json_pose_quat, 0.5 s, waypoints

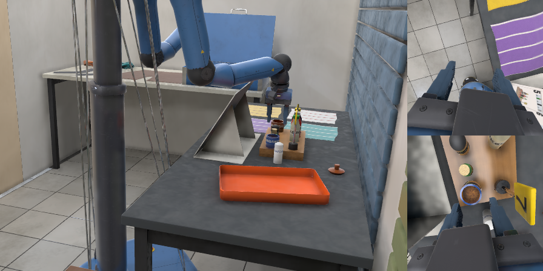R 500 -179 149, 11 14 -98, 79 -62 0, 50. L 438 423 275, 31 15 -94, 43 -90 0, 68. Base. Camera -419 -1552 568, 39 87 -29, 92 -40 4
{"right": {"position": [0.500, -0.179, 0.149], "rotation": [0.038, -0.896, -0.435, -0.079], "gripper": 0.050}, "left": {"position": [0.438, 0.423, 0.275], "rotation": [0.040, -0.960, -0.218, -0.171], "gripper": 0.068}, "base": [0.000, 0.000, 0.000]}

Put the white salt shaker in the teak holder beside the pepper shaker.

{"right": {"position": [0.462, -0.256, 0.136], "rotation": [0.057, -0.890, -0.435, -0.122], "gripper": 0.055}}
